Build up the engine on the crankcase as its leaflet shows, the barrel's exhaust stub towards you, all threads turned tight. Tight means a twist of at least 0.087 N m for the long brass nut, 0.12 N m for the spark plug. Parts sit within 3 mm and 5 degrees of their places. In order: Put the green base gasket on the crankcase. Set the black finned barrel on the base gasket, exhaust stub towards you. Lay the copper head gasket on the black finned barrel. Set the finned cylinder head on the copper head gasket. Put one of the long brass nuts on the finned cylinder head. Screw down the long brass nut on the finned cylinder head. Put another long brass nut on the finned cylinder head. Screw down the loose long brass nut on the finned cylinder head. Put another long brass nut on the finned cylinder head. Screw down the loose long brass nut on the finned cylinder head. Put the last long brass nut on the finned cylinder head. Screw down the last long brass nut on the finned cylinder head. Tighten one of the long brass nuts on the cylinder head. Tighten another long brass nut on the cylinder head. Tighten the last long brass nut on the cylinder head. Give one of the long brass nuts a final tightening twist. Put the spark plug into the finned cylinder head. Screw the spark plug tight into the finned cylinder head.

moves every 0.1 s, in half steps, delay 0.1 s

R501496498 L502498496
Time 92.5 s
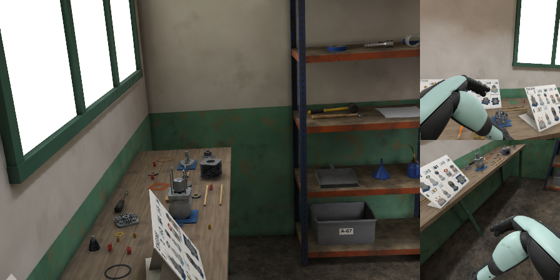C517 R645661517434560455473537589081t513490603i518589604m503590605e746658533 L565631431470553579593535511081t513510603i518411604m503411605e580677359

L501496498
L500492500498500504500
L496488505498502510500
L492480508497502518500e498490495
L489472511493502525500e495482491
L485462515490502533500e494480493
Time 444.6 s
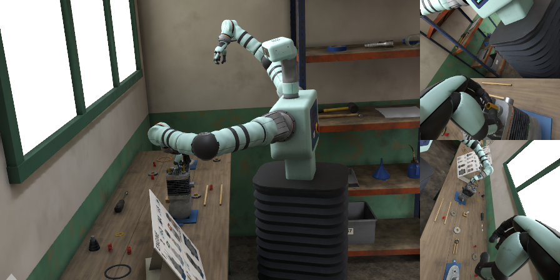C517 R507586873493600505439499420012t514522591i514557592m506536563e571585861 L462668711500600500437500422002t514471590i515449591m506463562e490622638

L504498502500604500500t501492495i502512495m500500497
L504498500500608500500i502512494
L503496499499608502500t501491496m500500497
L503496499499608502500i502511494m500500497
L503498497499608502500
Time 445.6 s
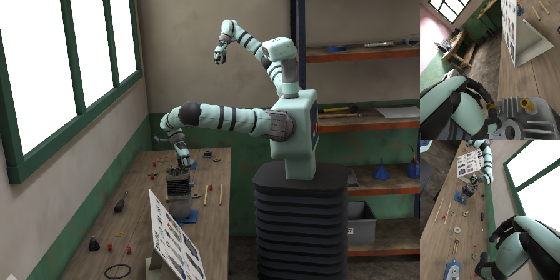C517 R507586873493600505439499420012t514522591i514557592m506536563e571585861 L463669711500600500453500588000t514470590i516452591m506463555e479600670

L502498496500608500500m500499498
L502496496500608500500i501507496
L502496496500606500500
L502498496500606500500t501494497
L499498497502606501500i501506497
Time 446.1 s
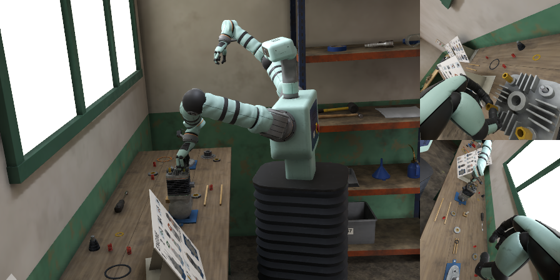C517 R507586873493600505439499420012t514522591i514557592m506536563e571585861 L463669711500600500551500586001t515471590i515452591m506462553e483589667

L500498496502606501500
L502496496500606500500
L501496498501608498500
L499498497501608498500
L500498496502598501500
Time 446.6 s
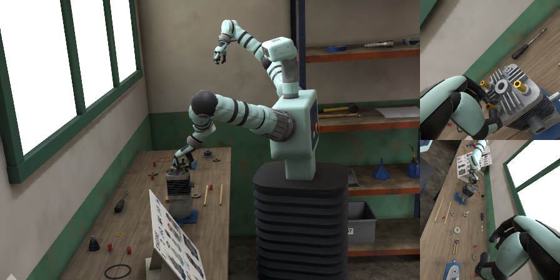C517 R507586873493600505439499420012t514522591i514557592m506536563e571585861 L463669711500600499600500499001t515471590i515452592m506462552e493588645

L502496496504560502500
L501496498
hold
Lt500496498
Lt500497499i501504498
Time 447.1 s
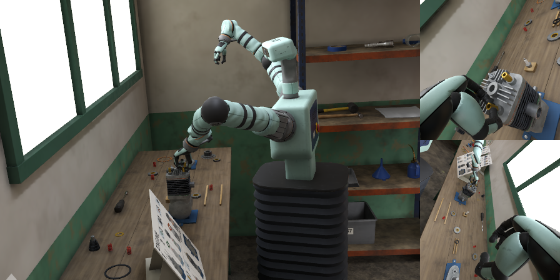C517 R507586873493600505439499421012t514522591i514557592m506536563e571585861 L462669711499600500589500454001t515471590i515452592m506462552e500591635

L501496498500496500500t500499499i500501499
L501496498500490500500t500501500i500499500
L503494497500488500500t500501500i500498500
L503494497500490500500t500502500i500498500
L501496498501490498500t500503500i500497500
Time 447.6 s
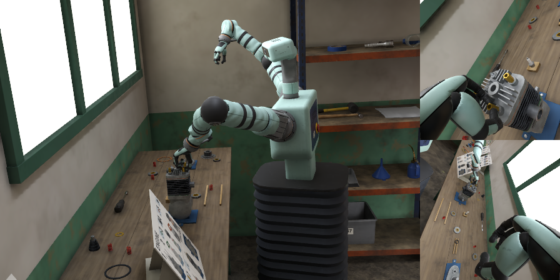C517 R507586873493600505439499420012t514522591i514557592m506536563e571585861 L462668710499600500591500459003t515472590i515451592m506462552e499591635

L501498498500482500500t500506501i499493500m500500502
L503498499500446500500m500501505
L504498500500410500500t499503500m500501507
L504498502500396500500t499501500m500501506
L502496501499392502500m500500505
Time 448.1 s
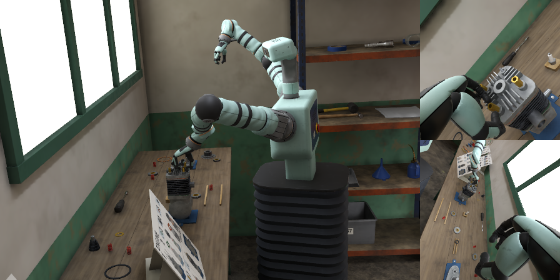C517 R507586873493600505439500421012t514522591i514557592m506536563e571585861 L463668710501600500600499500011t515478591i514444592m506463557e493590644

L504498500497390501500
L504498500498390499500
L504498500498392499500m500500501
L505498498498392499500
L503498499500392500500
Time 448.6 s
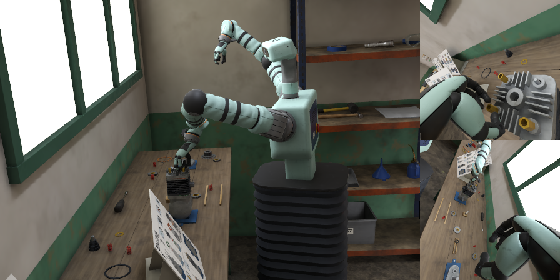C517 R507586873493600505439499421012t514522591i514557592m506536563e571585861 L463668711500600500551500586012t514478591i514443592m506463562e483590666

L501498498500392500500
L501498498500394500500
L500498500500394500500
L501498498500394500500
L501498498500394500500
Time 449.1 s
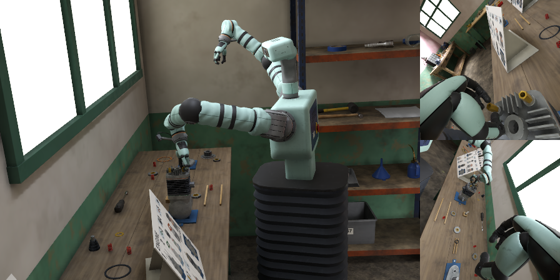C517 R507586873493600505439499421012t514522591i514557592m506536563e571585861 L463668711500600500450500587012t514478591i514443592m506464562e479600670

L502500496500394500500
L502500496502394501500t500497500i500503500
L500498496502394501500t500495500i500505500
L500498496502392501500
L500498496502392501500i501505500
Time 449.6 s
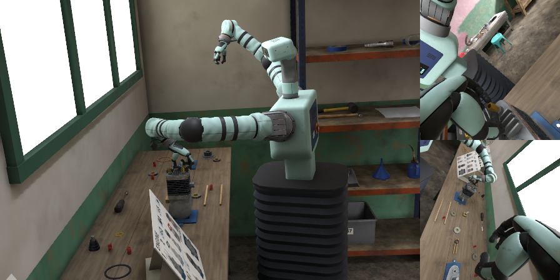C517 R507586873493600505439499420012t514522591i514557592m506536563e571585861 L463668712500600500400500502009t514476591i514445592m506464562e480614656

L500498496502400501500i500505500
L501498498502438501500t500499500
L502500501502480501500t500498500i500500499
L500502500t500498500
L500502500502508501500t500501500i500503499
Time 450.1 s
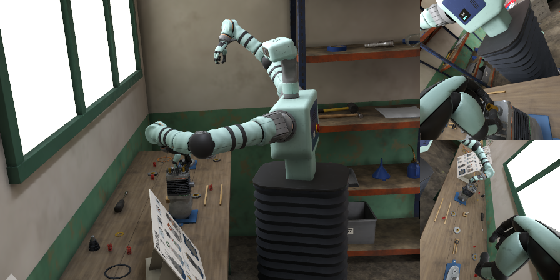C517 R507586873493600505439499420012t514522591i514557592m506536563e571585861 L463668711500600500422500437003t514472591i515450592m506464562e487622642

L501500498500548500500t500497498i501507498m500500499
L503498497499588502500t501493496i502510496m500500497
L504498500499606502500t502490494i503513493
L503496499500610500500m500500497
L501496498500610500500t501491496m500500497
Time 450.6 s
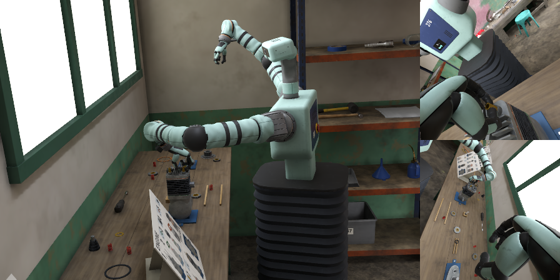C517 R507586873493600505439499421012t514522591i514557592m506536563e571585861 L463669711500600500401500488000t515470590i515452592m506463560e481617653

L501496498499610502500t500492496i502511494
L502496496499610502500i502510494m500500497
L502498496500610500500t500493497i501510495
L502498496497610501500t501495498i499508496m500500497
L501496498497610501500t501495498i502507497
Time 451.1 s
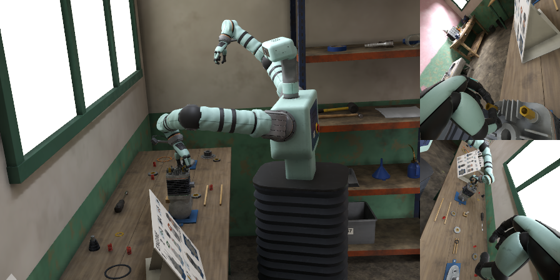C517 R507586873493600505439499420012t514522591i514557592m506536563e571585861 L463669711500600501440500580000t515471590i515452592m506463556e478602669

L501496498500610500500t501496498
L502496496500610500500i501506497m500499499
L502498496500610500500t500498499i500505497
L499498497500608500500i500504498e518478458
L501496498500608500500t500498499m500500501
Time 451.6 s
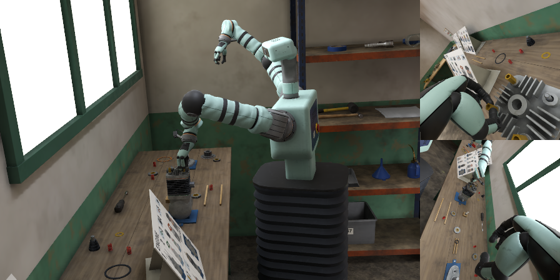C517 R507586873493600505439499420012t514522591i514557592m506536563e571585861 L463669711500600500540500592001t515471590i515452592m506463553e482590668

L502496496500608500500
L502498496500608500500
L501498498502608501500
L501498498503608499500
L502496496501598498500
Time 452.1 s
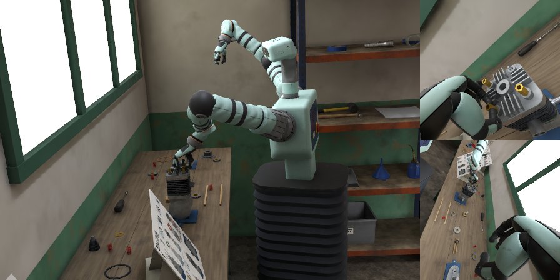C517 R507586873493600505439499420012t514522591i514557592m506536563e571585861 L462669711500600499599500511001t515472590i515453592m506463554e491589648

L502496496502560501500
hold
L501498498503502499500i501503498m500500501
hold
hold
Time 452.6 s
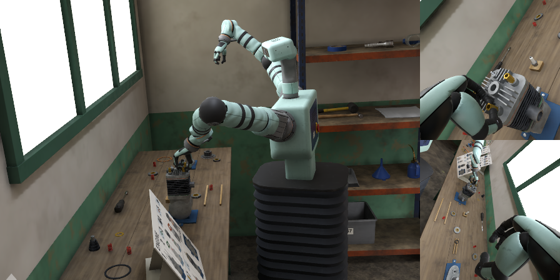C517 R507586873493600505439499421012t514522591i514557592m506536563e571585861 L462669711500600500593500463001t515471590i516452592m506463554e498592636

L502496496500494500500t500498499
L502494496500490500500t500499500i500501500
L503494497500488500500t500501500i500499500
L503494497500488500500t500502500
L503496499500488500500t500502500i500498500
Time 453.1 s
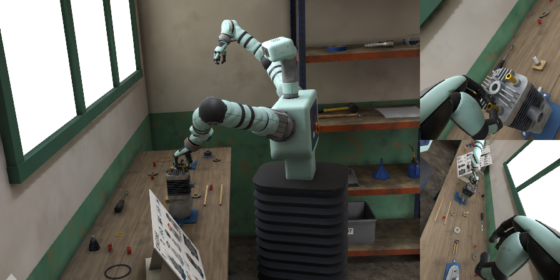C517 R507586873493600505439499420012t514522591i514557592m506536563e571585861 L462668710500600500595500469002t515472590i516452593m506463555e498591637

L503498499500484500500t500503500i500498500
L503498499500456500500t500506501i499493499m500500501
L503498499500428500500i499493499m500501504
L502496501500416500500t500503500m500500505
L502498501500414500500t499501500m500500505e462486584
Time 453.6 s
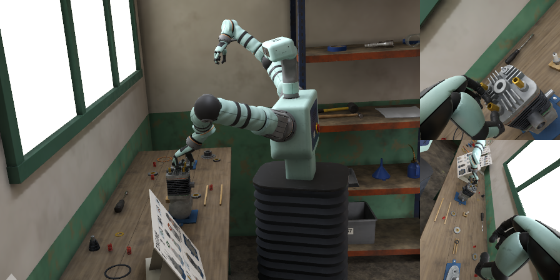C517 R507586873493600505439500421012t514522591i514557592m506536563e571585861 L463668710500600500600500504010t515477591i515446592m506463556e492590645

L504498500497414501500i499499500m500500504
L504496500497418501500
L503496499500450500500
L503498497500484500500
hold
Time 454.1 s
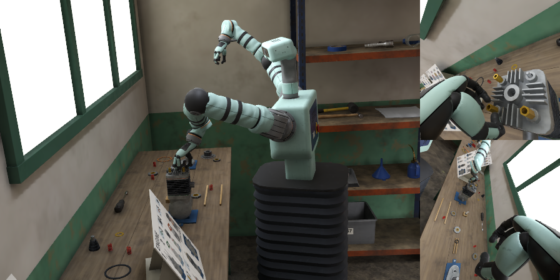C517 R507586874493600505439499420012t514522591i514557592m506536563e571585861 L463668711500600500573500568012t514478591i514443592m506463562e485588662

Lt500497500i500503500
Lt501495500i501505500
L501500498
Li500505500
Li500505500
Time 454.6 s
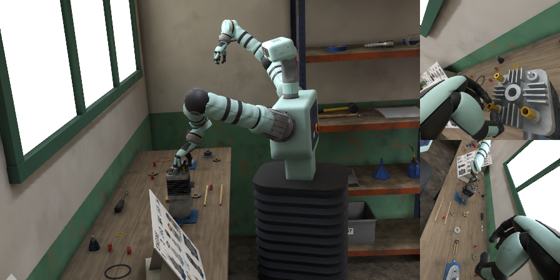C517 R507586873493600505439499420012t514522591i514557592m506536563e571585861 L463668711500600500572500569007t515474591i515447592m506463562e484588662

Lt500499500
L502496496t499498500
Lt500498500i500500499
Lt500501500i500501500
Lt501497498i501505498m499500499
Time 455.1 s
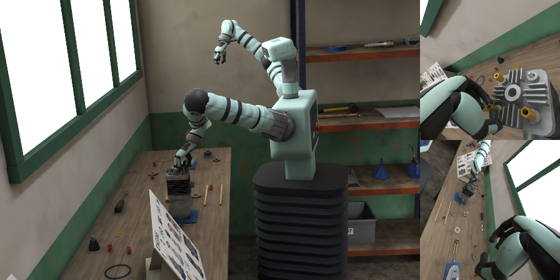C517 R507586873493600505439499420012t514522591i514557592m506536563e571585861 L463668711500600500573500569003t515472591i515451592m506463562e485588662

Lt501493496i502509496m500500497
Lt501490494i502511493
Lt501491495i502510494m500500497
Lm500500497
Lt501491496i499509495
L500498500t501492496m500500497
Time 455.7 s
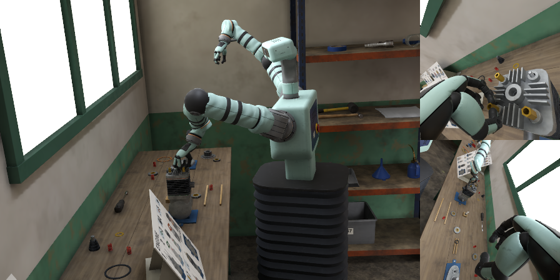C517 R507586873493600505439499420012t514522591i514557592m506536563e571585861 L463668710500600500573500569000t515471590i520453591m505463558e485588662

Lt502493497i497508496
Li495506496m500500497
L501500498t503495498i495506497
L503500497t503496498i497505497
L506500496500506500500i500505498m500499498
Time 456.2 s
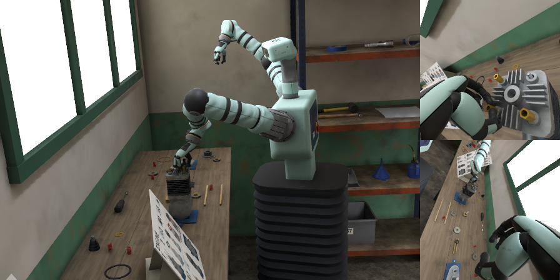C517 R507586873493600505439499421012t514522591i514557592m506536563e571585861 L462668711500600500573500569001t515471590i516453592m505463554e484589662

L504500495500538500500t502497499i501504498m500499499
L503500497500574500500t501497499i500504498
L502500496500592500500
L502498496500594500500
L502498494500594500500t499496499
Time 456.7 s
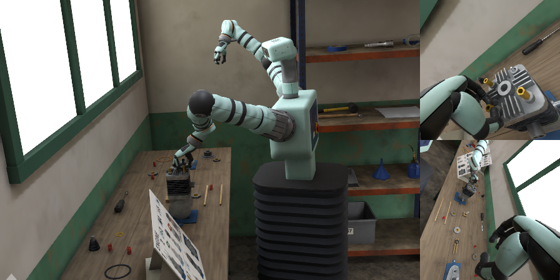C517 R507586873493600505439499420012t514522591i514557592m506536563e571585861 L462669711500600500598500519001t517471590i515452592m505462553e489588652

L502498494500588500500i501505497
L502498494502554501500
L501498494502518501500t498497498
Lt498498499
Li501505498m500500501
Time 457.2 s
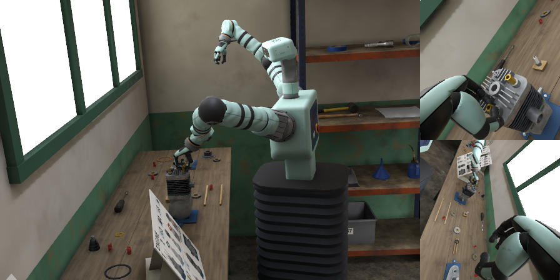C517 R507586873493600505439499421012t514522591i514557592m506536563e571585861 L462669711499600500595501469001t518471590i515452592m505462553e497591637

Lt498498499i501503498
L502498494501496498500t499499500i500501500m500500501
L502496494501490498500t500501500i500499500m500500499
L501496494500488500500i499498500m500500499
L502496494500490500500t500502500
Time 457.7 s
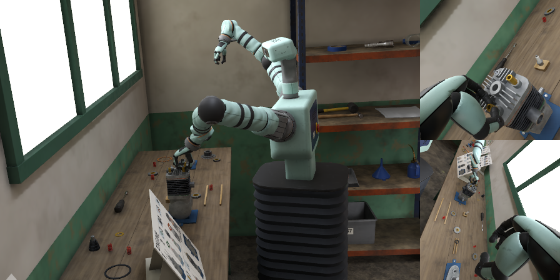C517 R507586873493600505439499420012t514522591i514557592m506536563e571585861 L462668711500600500596500474002t518472591i515451592m505462553e497591638

L502496496500490500500t500503500i500497500
L501498498500482500500t499506501i499493499m500500501
L503498499500452500500t498506500i499493499m500501505
L504498500500422500500t497504500m500500505
L504498502499408502500i500498500m500500505
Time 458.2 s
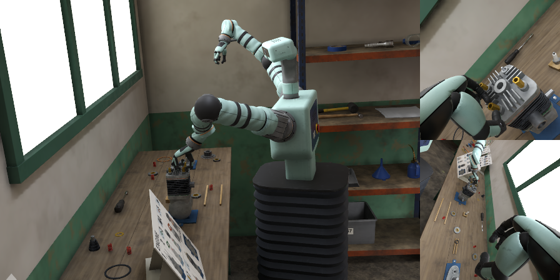C517 R507586873493600505439500421012t514522591i514557592m506536563e571585861 L463668710501600500600499503011t517478591i514444592m505463555e494590642

L502498501499404502500t498500500m500500505
L502496501500404500500
L504496500498404499500m500500503
L505498498498404499500
L503498497500404500500m500500501
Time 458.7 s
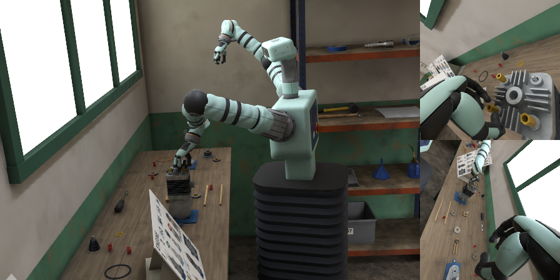C517 R507586873493600505439499421012t514522591i514557592m506536563e571585861 L463668711500600500558500581013t515478591i514443592m505463562e484590663

L503498499500406500500
L502500501498406499500
L500498500498406499500
L501498498500406500500t500497500i500503500
L503498497500406500500t500495500i500505500
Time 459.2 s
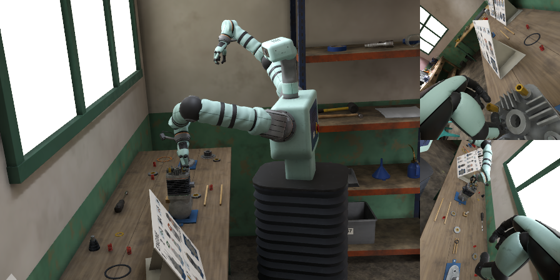C517 R507586873493600505439499421012t514522591i514557592m506536563e571585861 L463668711500600500470500595012t514478591i514443592m505463562e479596671

L502498496500414500500
L502500496500448500500i501505500
L502500496502482501500i501505500
Lt500499500
Lt500498500
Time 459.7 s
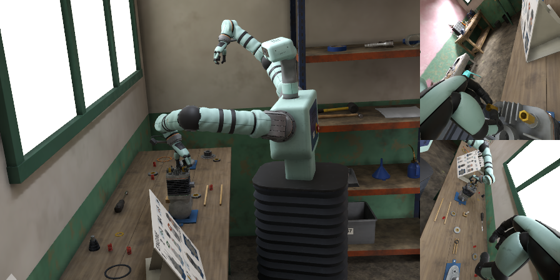C517 R507586873493600505439499420012t514522591i514557592m506536563e571585861 L463668711500600500426500568004t515473591i515450592m505463562e478604667

L503498499500502500500t500498500i500501500
L501500498
Lt500497498i500505498m500500499
L501500498500508500500t501491495i502511494m500500497
L501498498500546500500t502485490i503516489
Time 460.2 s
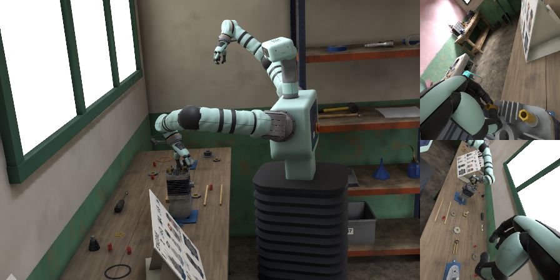C517 R507586873493600505439499420012t514522591i514557592m506536563e571585861 L463669711500600500427500569001t515471590i515451592m505463562e478604667

L501498498500586500500t502483489i504518487m500500497
L502498496500604500500t503481488i504520486m500500497
L502496496500600500500
L502496496500568500500m500500497
L503498497500536500500
